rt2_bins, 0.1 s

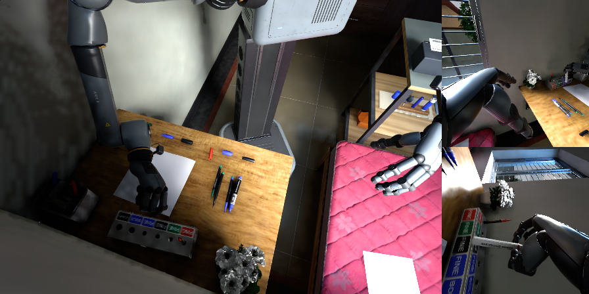R 483 -518 139, 72 -41 -56, 67 63 40, 4, tips 17 29 108, 25 56 109, 6 44 68, -13 41 60. L 522 46 265, -21 -60 -77, -83 52 -18, 96, tips 17 13 122, 29 -106 123, 6 -107 125, -18 -107 121. Base. Camera 686 -356 754, -50 10 -86, 21 98 -1

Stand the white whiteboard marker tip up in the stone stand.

0 128 110 131 117 123 131 255 128 128 128 128 128 128 128 128 128 128 128 128 128 128 128 128 128 128 0 128 128 128 128 128 128 128 128 128 128 128 128 128 128 128
